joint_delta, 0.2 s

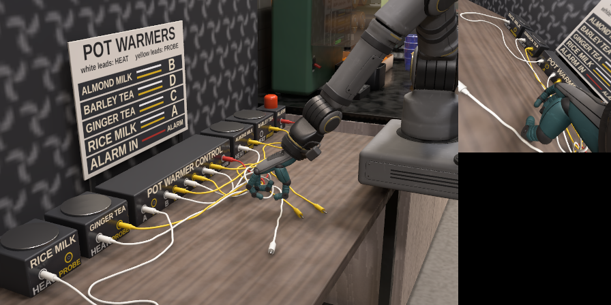R joints -98 40 -43 125 2 -5 54, 323 332 867, -3 10 -99, 96 27 0, 12, tips 14 22 90, 14 57 91, 6 36 62. Torso joints 592. Base. Camera -131 1318 1358, 46 -82 -33, -88 -48 -2

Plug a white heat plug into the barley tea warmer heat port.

R499501499498501502501501t500500500i500500500m500501499 B499502500
